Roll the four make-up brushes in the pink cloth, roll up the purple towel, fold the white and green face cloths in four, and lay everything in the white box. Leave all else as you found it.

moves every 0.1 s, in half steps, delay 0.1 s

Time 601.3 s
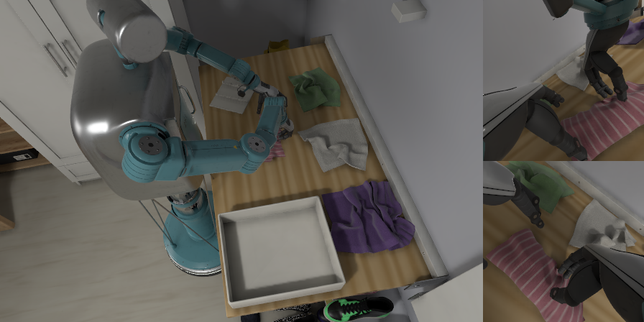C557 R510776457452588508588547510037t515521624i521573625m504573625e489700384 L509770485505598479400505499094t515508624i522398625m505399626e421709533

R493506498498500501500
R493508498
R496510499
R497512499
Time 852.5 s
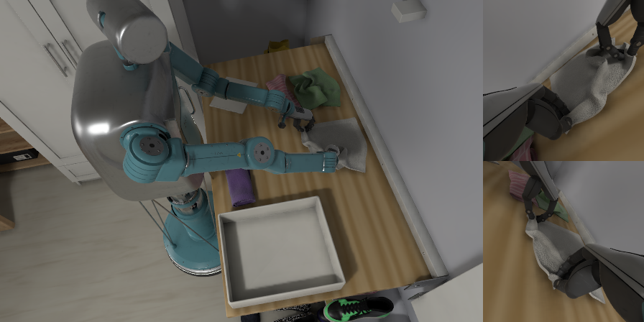C557 R559784423498600506554496584002t516540623i522558625m504556624e492698382 L541784467506600496402505479003t517458620i521441623m504438623e446725487

Lt500498500i500503500
Lt499501501i500502500m500500501
Lt499503502i500500501
Lt499504502i500499501
Lt499505502m500499502
Li500498501
Lt499503501i500499500
L498508501502500499500t500499500i500502499m500501500
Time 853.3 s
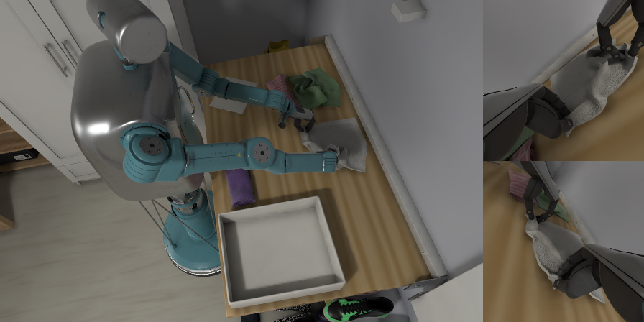C557 R559784423498600506554496584002t516540623i522558625m504556624e492698382 L542784467506600496402505479005t516461622i521441624m504440624e446725487

L496506501501498497500t500497499i500503499
L496506499501498496500t501490497i500507498m500503499
Lt501485494i499511496m500506498
Lt501485494i499511496
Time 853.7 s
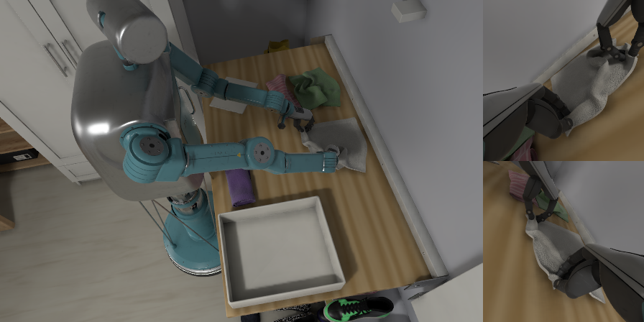C557 R559784423498600506554496584002t516540623i522558625m504556624e492698382 L541784467509600496403508478002t516459622i521442624m504441624e445726487

L500504500500500500500i499512496
Lt502485494
Lm501504499
Li500513496
Lt502484493m500505498
L500506500i499513495m500505498
Lt501483493
Li499513495
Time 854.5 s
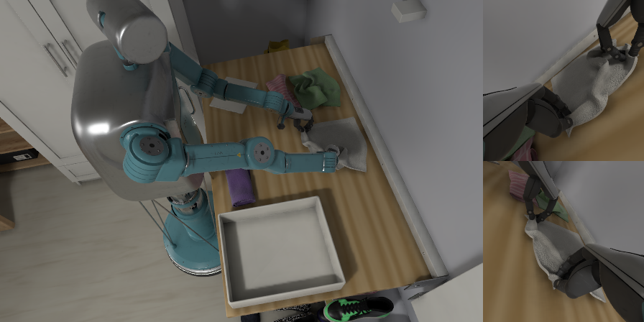C557 R559784423498600506554496584002t516540623i522558625m504556624e492698382 L541784467510599497403509479000t516458622i521443625m504445623e445726487

L498506501i499513495
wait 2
L498496501502500499500
L498486501501500497500
R497506497 L498488501t502483493
L500494500
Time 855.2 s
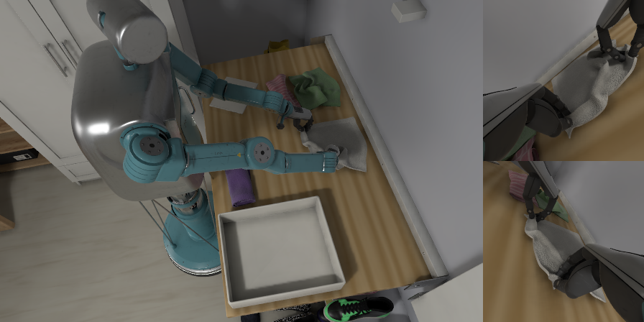C557 R559784423498600506554496584002t516540623i522558625m504556624e492697382 L541782467511599497403510479000t516458622i521443625m504445623e444727488

R497506497501502502500m500494498 Lm500505498
Li500514494
R497506497500500500500 Lt502482492
hold
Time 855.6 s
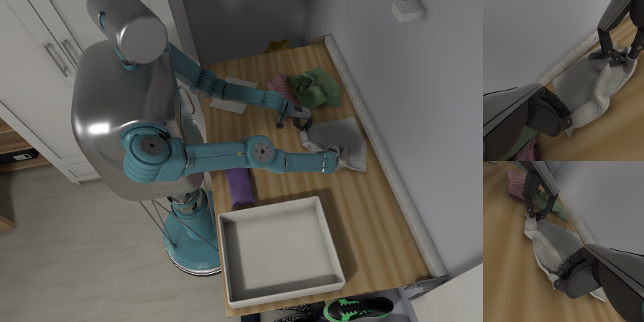C557 R559784423498600507555496584002t516540623i522558625m504556624e492697383 L541782467511599497403510479000t516458623i521442625m504445624e444727488

hold
hold
hold
R501506496
R504504494501502502500
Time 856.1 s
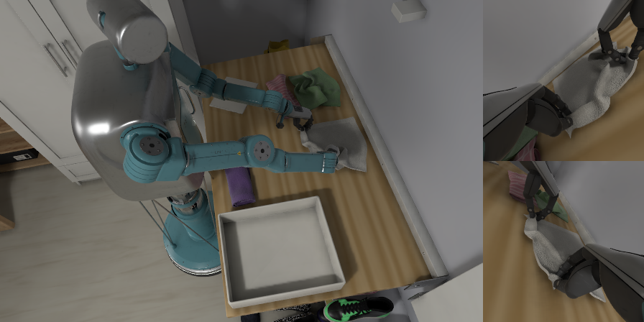C557 R559784423498600507554495584002t516540623i522558625m504556624e492697382 L541781467511599497403510479000t517458623i522443625m504445623e444727488

R508500493
R511494494502504499500i498486495e501512472
R515490495e502514463
R513484495503504497500t502520492e500520453
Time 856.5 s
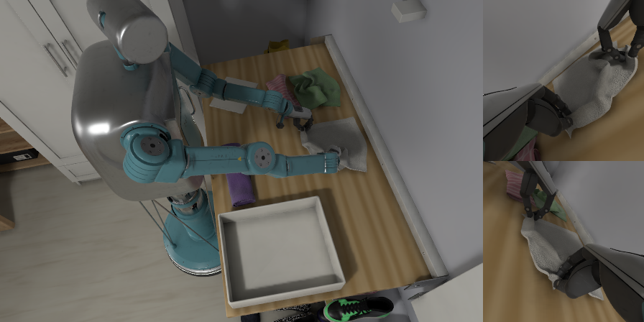C557 R561782422498600508556495583002t516540623i520557625m503555624e493700376 L541782467511599497403510479000t517458623i522443625m504445623e444727488

R510482492503504497500i500486494e497522444
R507474491503506497500m501494497e495520438
R499474492503506497500t502521491
R495472493505504496500
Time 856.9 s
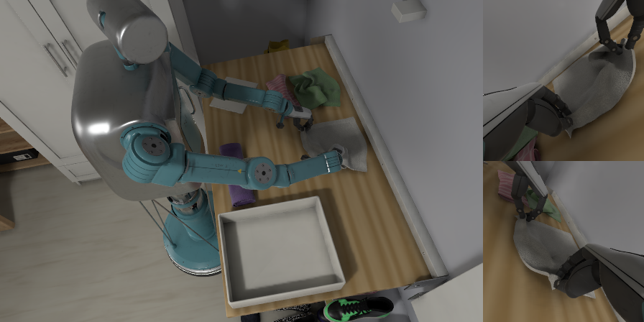C557 R563777420501600510559492580001t516540623i522558625m504556625e492704363 L541782467511599497403510479000t517458623i522443625m504445623e444727488

R487472494505504496500i498485494
R482470496507504495500
R476472498507504495500
R474472499505502496500
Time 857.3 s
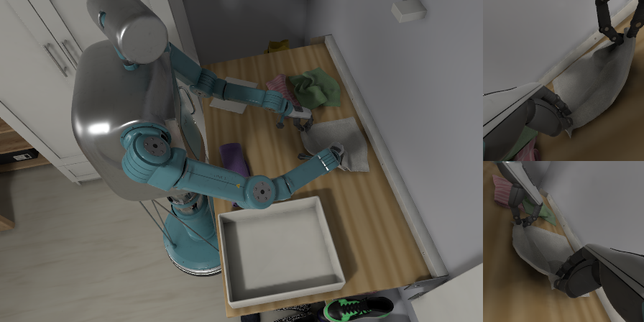C557 R560772419504599513561487579001t516540623i521558625m504556625e490707351 L541782467511599497403510479000t517458623i522443625m504445623e444727488

R475476501506500498500
R478480499506500498500
R483486500
R489492500
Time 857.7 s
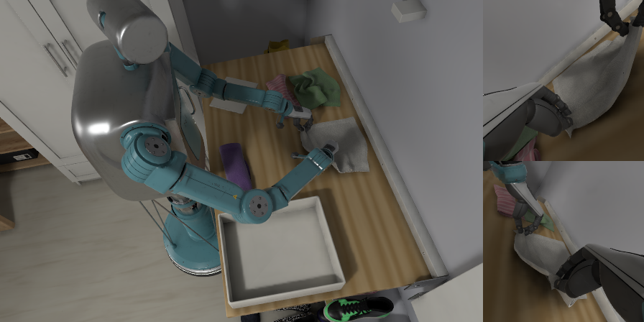C557 R555768419507598516561483578001t516541623i521558625m504556625e488708343 L541782467511599497403510479000t517458623i522443625m504445623e444727488

hold
hold
hold
hold
R497496499499502498500 L500488500501502497500
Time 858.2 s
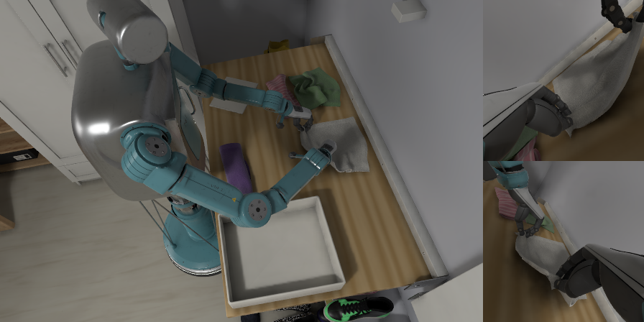C557 R554767419506598517561483578001t516541623i521558625m504556625e488708343 L541782467511599497403510479000t517458623i522443625m504445623e444727488

R495492498499502496500 L498474501501504496500
R490486495496502495500 L497460503502506493500
R488480491495504491500 L496450501502506493500e494498530
R488476490495504491500 L496444501502508493500e495496534
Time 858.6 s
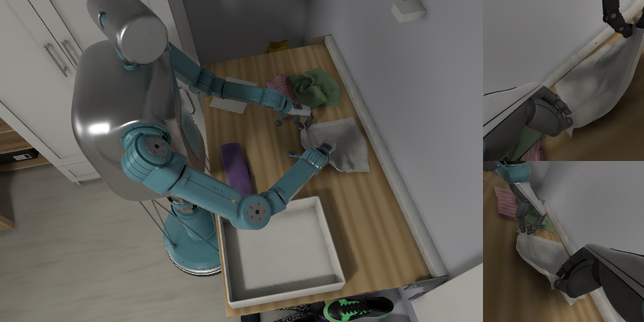C557 R553765418510598515561482577001t516541623i521558625m504556625e486708340 L541775467515599498403514482000t517458623i522443625m504445623e442727492

R488474490497504491500 L496442499503508490500e493496528
R490470489497504491500 L496444499503508490500
R488470490497506491500 L496444499503506490500
R488468490497506491500 L496444499503506490500
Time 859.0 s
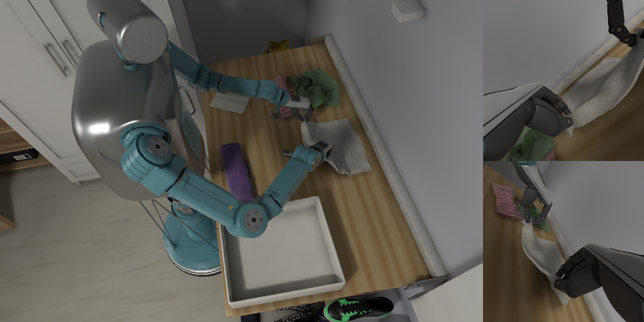C557 R551759416517598511563480576001t515541623i521558625m504556625e484709335 L540763467521598499403520487000t517458623i522442625m504445623e440726497

R488466491497504491500 L494444500503506490500
R488466491497504492500 L494444500502506489500
R488464491499504492500 L496444499502504489500
R490460489499506492500 L495444498502504489500
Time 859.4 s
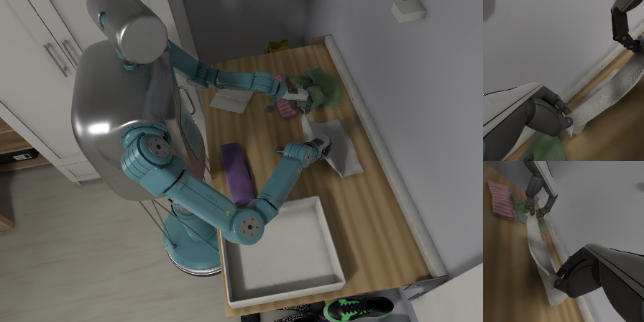C557 R549752414524597509564478574001t515541623i521558625m504556625e482709331 L539751467528596500404528492000t517457622i522442625m504445624e439726500

R490458489499506492500 L493444498504506488500
R490454489500504489500 L490444497504506488500
R490452489502504489500 L490444497504504488500
R489452487504506488500 L490444495504504488500
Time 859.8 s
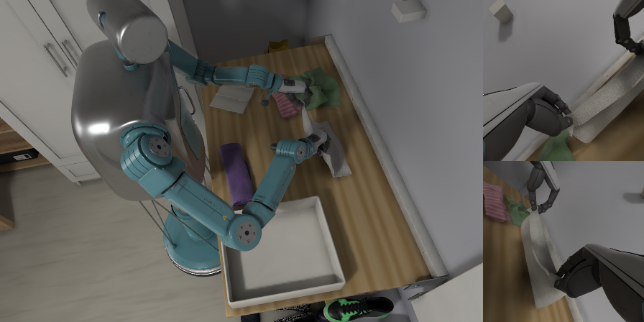C557 R547742412531595508565473571001t515541623i521558625m504556625e480709327 L538740466536593501407536496000t517457622i523442625m504445624e438725502

R490450489504506488500 L490446495504504488500e503494514
R490446489503504486500 L490446495504504488500
R492442488503504486500 L490446495504504488500
R491442486505506485500 L489446493505504485500
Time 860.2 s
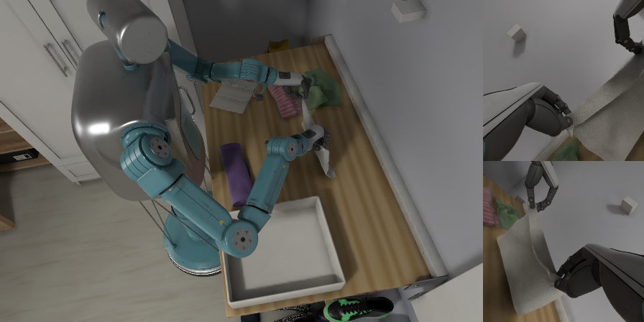C557 R545731410540591510564464568001t515541623i521558625m504556625e478708323 L536728465545589502411545500000t517457622i523442625m504445624e439724504

R491440486507506485500 L487446492505504485500
R489438487507504485500 L487446492505504485500
R492436488505504485500e498486482 L487446492506504487500
R494446489506504487500e501488485 L489456493505502490500
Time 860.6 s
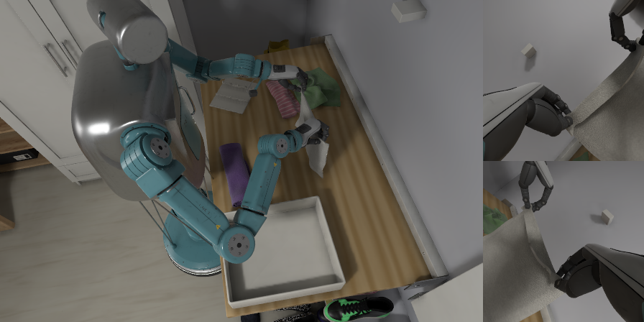C557 R543716407551585514561453563001t515541623i521558625m504556625e476707320 L533715463555584504416554505000t518457622i523442625m504445624e439724505

R495460491506504492500 L492470494503500490500
R498480494502502495500 L495486498
L498494501
hold
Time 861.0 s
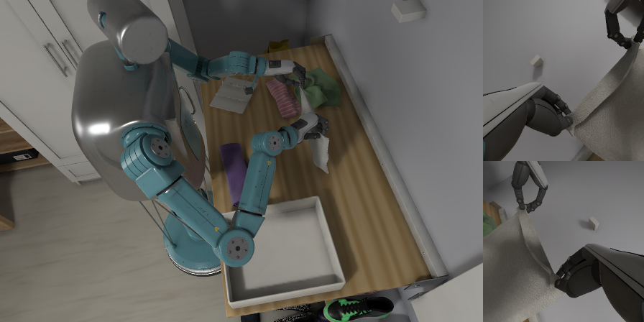C557 R542711406555582515560448561001t515541623i521558625m504556625e476706319 L532711462558581505419558506000t518457622i523442625m504445624e440724505

hold
hold
hold
hold
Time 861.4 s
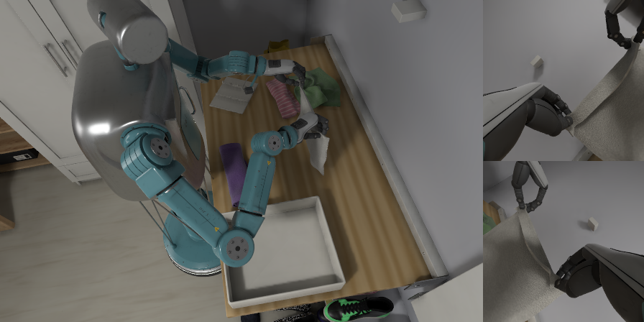C557 R542711406555582515560448561001t515541623i521558625m504556625e476706319 L532711462558581505419558506000t518457622i523442625m504445624e440724505

hold
hold
hold
hold
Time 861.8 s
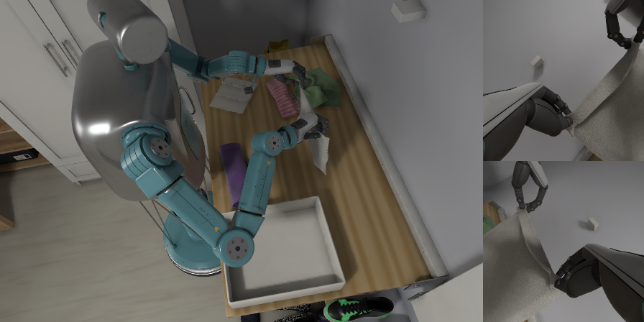C557 R542711406555582515560448561001t515541623i521558625m504556625e476706319 L532711462558581505419558506000t518457622i523442625m504445624e440724505

hold
hold
hold
hold
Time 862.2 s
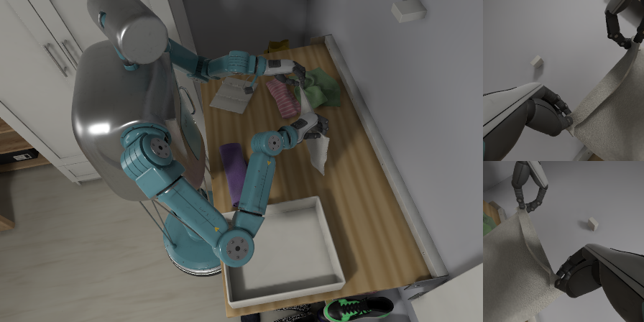C557 R542711406555582515560448561001t515541623i521558625m504556625e476706319 L532711462558581505419558506000t518457622i523442625m504445624e440724505

hold
hold
hold
hold
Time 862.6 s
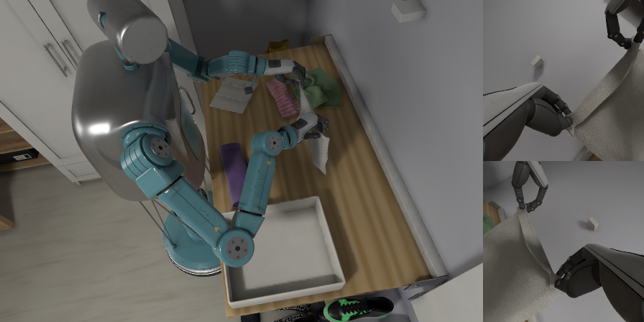C557 R542711406555582515560448561001t515541623i521558625m504556625e476706319 L532711462558581505419558506000t518457622i523442625m504445624e440724505

hold
hold
hold
hold
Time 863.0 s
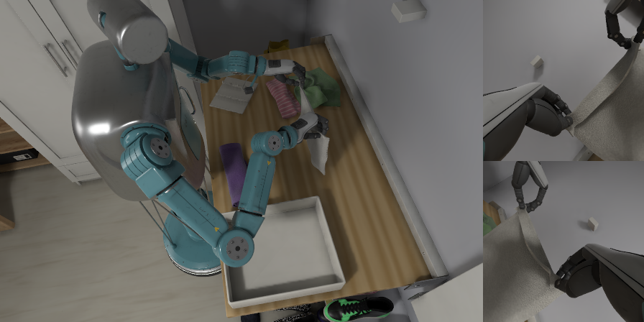C557 R542711406555582515560448561001t515541623i521558625m504556625e476706319 L532711462558581505419558506000t518457622i523442625m504445624e440724505

hold
hold
hold
hold
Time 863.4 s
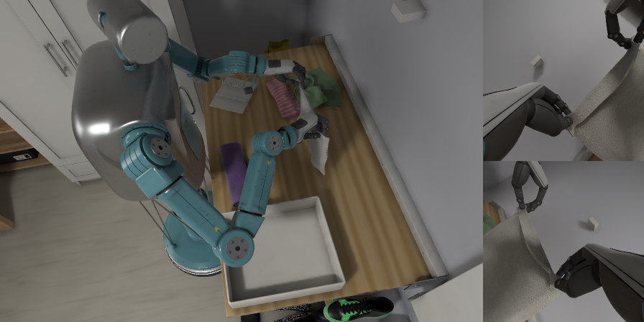C557 R542711406555582515560448561001t515541623i521558625m504556625e476706319 L532711462558581505419558506000t518457622i523442625m504445624e440724505

hold
hold
hold
hold
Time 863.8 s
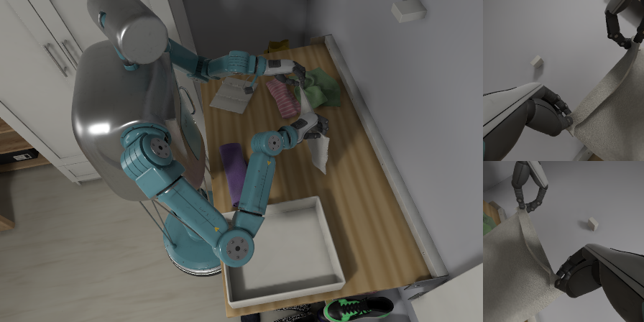C557 R542711406555582515560448561001t515541623i521558625m504556625e476706319 L532711462558581505419558506000t518457622i523442625m504445624e440724505

hold
hold
R495502498 L493504498
R485504495497498499500 L485506495
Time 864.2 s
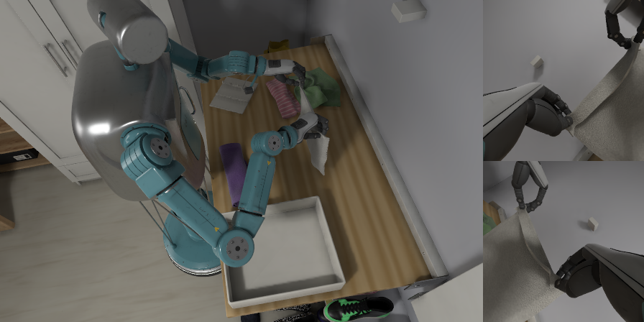C557 R542711406555582515560448561001t515541623i521558625m504556625e476706319 L532711462558581505419558506000t518457622i523442625m504445624e439724505

R478508491 L478510491499498498500
R471510489497498497500 L470510487
R468512488 L467514486499498498500
R466514489497498499500 L467514486499498498500e471510497
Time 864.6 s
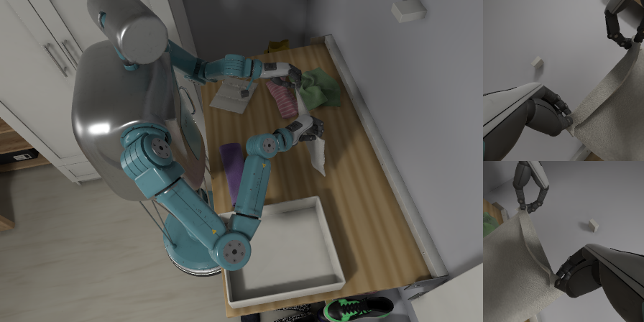C557 R537712404556581515558448563001t515541623i521558625m504556625e472707315 L527712460559580506419559505000t518457622i523442625m504445624e435727503

R467514491499498498500 L468514488
R467514491499498498500 L466514489499500498500
R468516492 L467516491499500498500
R468516492497498499500 L469514492
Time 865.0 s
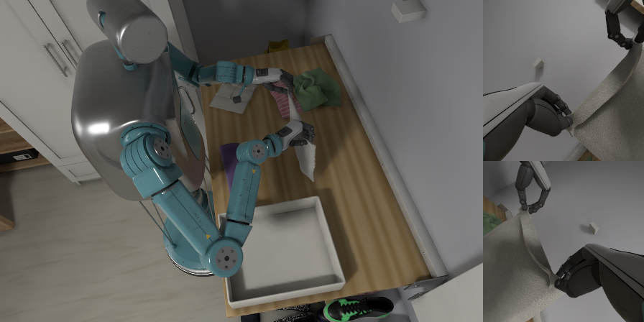C557 R529715402557581515557448564001t515541623i521558625m504556625e467707312 L519715457560579506420560504000t517457622i523442625m504445624e428729503

R468516492 L468516492
R466516493 L466516493
R464516494 L464518494
R462518495 L462518495
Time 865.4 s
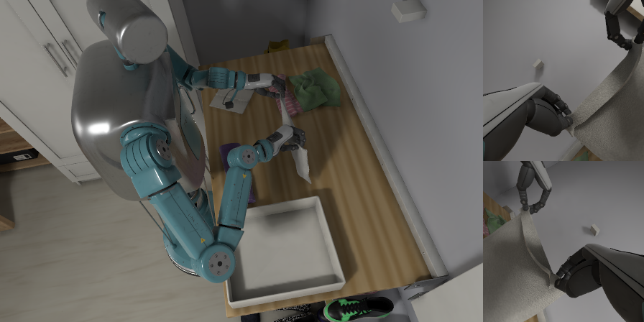C557 R522719401557581514556448564001t515541623i521558625m504556625e461708309 L512719455561579506420560504000t517457622i523442625m504445624e421731502

R464520494 L464520494
R468522494 L466520495e466504506
R475522496 L475522496e472502506
R484524497 L484524497e476500504
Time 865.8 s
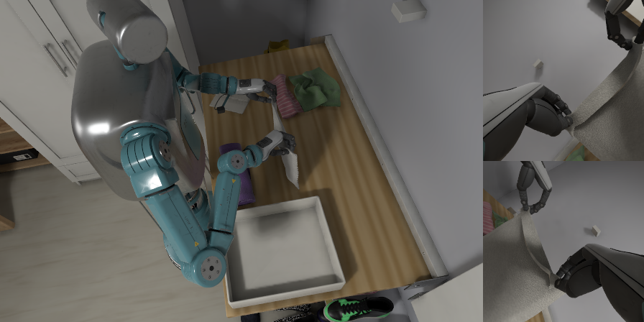C557 R516723399557581514556448564001t515541623i521558625m504556625e456710307 L506723454561579506420560504000t517457622i523442625m504445624e414731503

R499524498501500502500 L500526500499498503500e488498502
R513528500499500504500 L511528502498500505500e503498501
R525528504498500507500 L525528504498500507500e515500501
R532526506497500510500 L532526506499500509500e523498500
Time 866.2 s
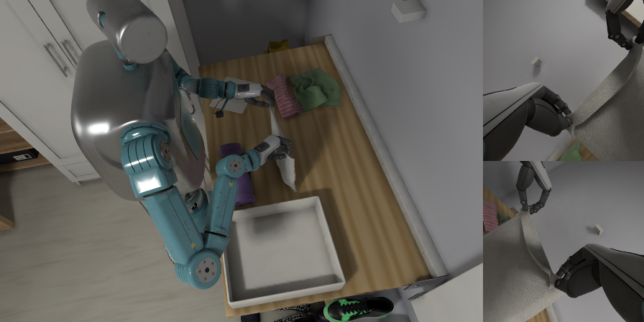C557 R516728399556582514557450564001t515541623i521558625m504556625e455711308 L506728454559581505419558503000t517457622i523442625m504445624e414731504

R532522506498500511500 L532522506499500509500
R531520504499500509500 L532518506499500509500
R532516506499500509500 L532516506499500509500
R534514505499500509500 L532514508497500510500
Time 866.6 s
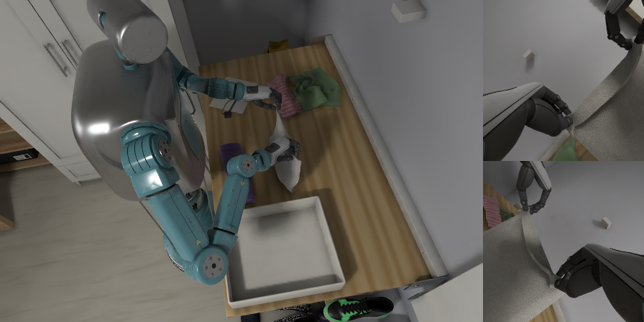C557 R523733401550586513561454565001t515541623i521558625m504556625e460711310 L513733455553585505415553503000t517457622i523442625m504445624e419731503

R534512507499500509500 L534514507497500510500
R534512505499500509500 L534512505499500509500
R529508504498500507500 L529508504500500506500
R522504503499500504500 L523504505499500504500
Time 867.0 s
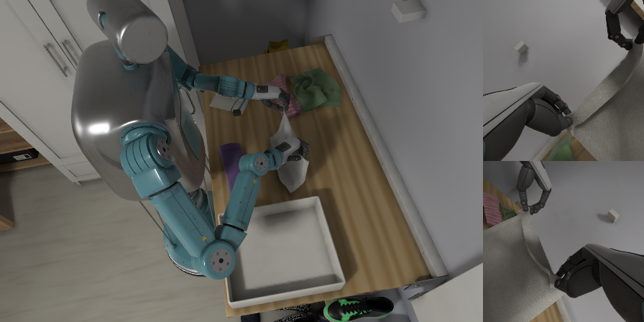C557 R530735402544589512564459566001t515541623i521558625m504556625e465710313 L520736457548588503412548502000t517457622i523442625m504445624e425730502

R511502502499500503500 L512502504499500503500
hold
hold
hold
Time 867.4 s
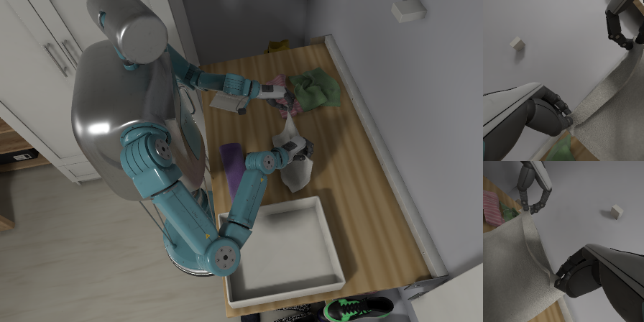C557 R532736402543590512564461566001t515541623i521558625m504556625e466710314 L522736457546589503411546502000t517457622i523442625m504445624e427729502

hold
hold
hold
hold
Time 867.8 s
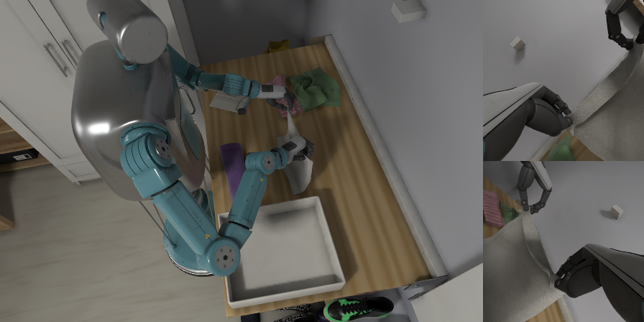C557 R532736402543590512564461566001t515541623i521558625m504556625e466710314 L522736457546589503411546502000t517457622i523442625m504445624e427729503

hold
hold
hold
hold
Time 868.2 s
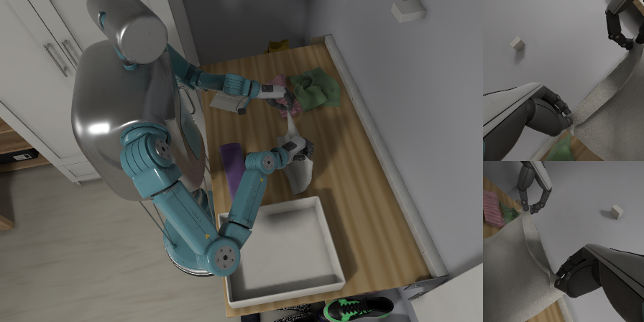C557 R532736402543590512564461566001t515541623i521558625m504556625e466710314 L522736457546589503411546502000t517457622i523442625m504445624e427729503

hold
hold
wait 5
R506504500501502502500 L506504500499500503500
R513508502499502504500 L513508502499500504500
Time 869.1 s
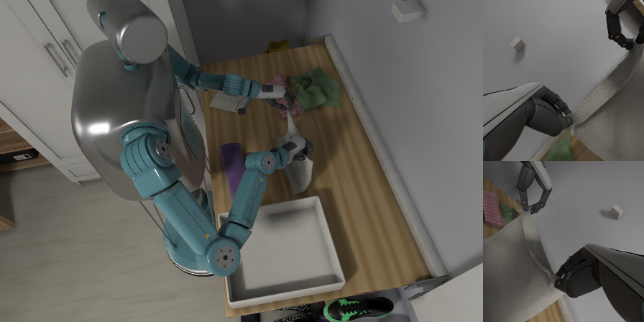C557 R532736402543590512564461566001t515541623i521558625m504556625e466710314 L522736457546589503411546502000t517457622i523442625m504445624e427729502

R522514503500500506500 L520516503498500507500
R527520505499500509500 L527520503499500509500
R529524504499500509500 L529522504499500509500
R529524504499500509500 L529522504499500509500
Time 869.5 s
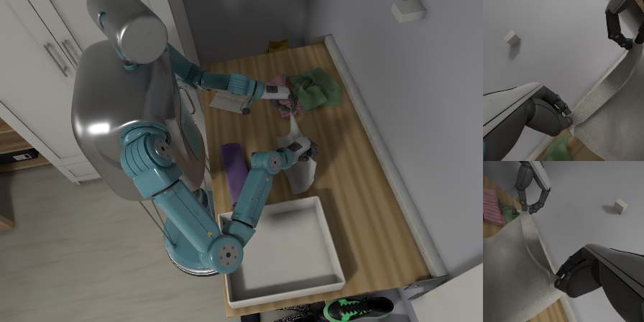C557 R536739403538592511567464565001t515541623i521558625m504556625e470710317 L527740458541591502409541501000t517457622i523442625m504446624e431728501

R527524505499500509500e524492513 L527524505497500510500
R527524505500500511500e524492515 L527524505498500511500
R527524505498500511500 L527524505498500511500
R527524505498500511500 L527524505500500511500
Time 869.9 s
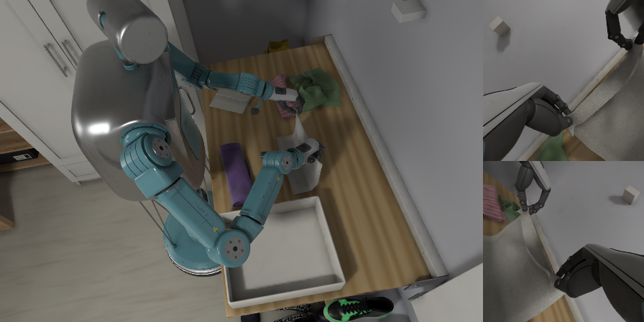C557 R543745404530595510569471566001t515541623i521558625m504556624e474709320 L533745459533594501406533501000t517457622i523442625m504446623e436727500

R529526504498500511500 L527526505499500509500
R531528504500500511500 L529528504497500510500
R529528504499500509500 L529528504498500511500e529486498
R525528504498500511500 L525528506498500511500
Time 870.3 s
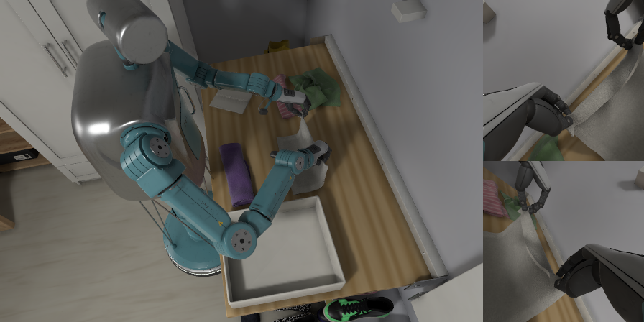C557 R548750405524597509571476566001t515541623i521558625m504556624e479708325 L538751459527596500404527500000t517457622i523442625m504446623e442725499

R518526504498500511500 L518528504498500511500
R510526503498500511500 L510528503498500511500
R496528499498500511500 L496526499498500511500
R483528495498500511500 L484526497500500511500
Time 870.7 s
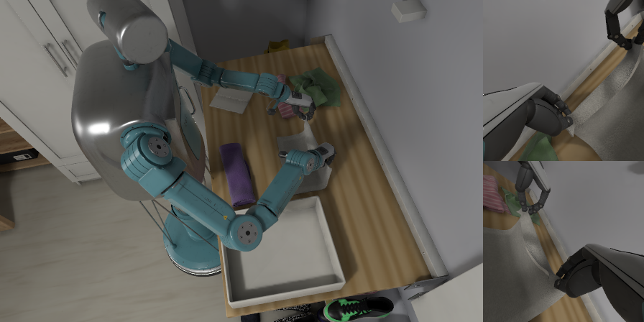C557 R551756406516598508573483567001t515541623i521558625m504556624e482708329 L541757460519598498402519500000t517457622i523442625m504446623e445724498

R476526494497500510500 L475526496500500511500
R475526494499500509500 L473526495499500509500
R473526497499500509500 L473526497498500507500
R473526497498500507500 L473526497498500507500
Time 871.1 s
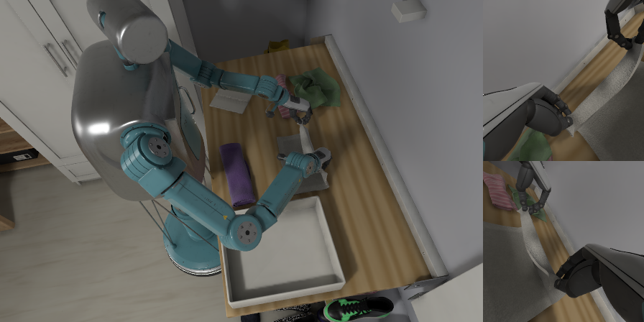C557 R546762405509599507574489567001t515541623i521558625m504556624e480709328 L536762459512599497401512500000t517457622i523442625m504446623e442725498

R475524496498500507500 L475524496498500507500
R475524494498500507500 L473524495498500507500
R473524495498500507500 L473522497498500507500
R473524495 L473522497500500506500
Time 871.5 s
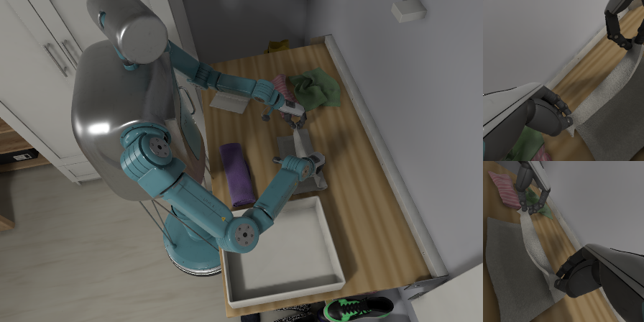C557 R539768404503600505574494567001t515541623i521558625m504556624e478710327 L529768458507600496400507500000t517457622i523442625m504446623e439727498

R477518495499500503500 L478520497499500504500
R486512497 L484514497
R493508498501500502500
hold
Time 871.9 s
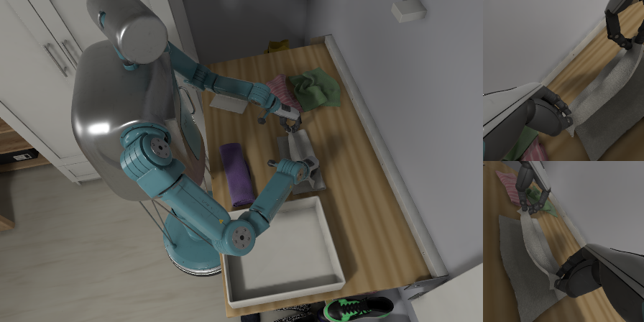C557 R536770403502600505574495567001t515541623i521558625m504556624e476712326 L526771457505600496400505500000t517457622i523442625m504446623e437728498

L500500500
hold
hold
R495500498 L496502499
R490504497 L490504497
